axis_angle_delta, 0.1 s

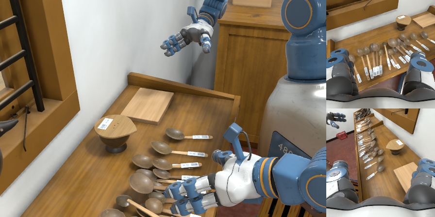R 210 -461 1027, 79 48 -37, 41 -87 -26, 115, tips 0 -75 113, 15 79 112, -15 79 112. L 473 28 1023, 40 -78 -48, -90 -43 -5, 115, tips 0 72 116, 15 -71 117, -15 -71 117. Camera 731 376 1448, -39 -74 -55, -89 47 -1

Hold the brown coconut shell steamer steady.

right position: 2.6 0.6 -0.5; rotation: 0.18 0.98 -0.02 9.2; thumb: 0.0 -0.6 -0.4; index: 0.0 0.2 -0.1; middle: 0.0 0.2 -0.1
left position: -0.7 -3.7 -1.5; rotation: 0.42 0.89 0.17 5.9
